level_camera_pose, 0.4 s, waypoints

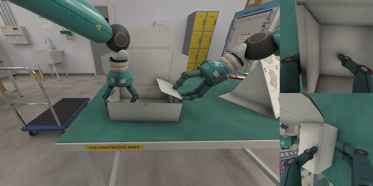R 162 165 359, -71 68 22, 71 68 18, 46, tips 0 -32 146, 12 31 147, -12 31 147. L -75 220 351, -5 99 10, 100 5 -4, 60, tips 0 39 145, 12 -39 147, -12 -38 147. Base. Head 0 26. Camera 241, 0 43 90, 100 0 0
R541541340429568522571568518046t500500500i500500500m500500500 L481555338495599510600505496060t500500500i500500500m500500500 B500500500 E500500

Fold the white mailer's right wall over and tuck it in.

R538540340433570524574565518047t500500501 L480559337490599509599510497059t500500501m500500499
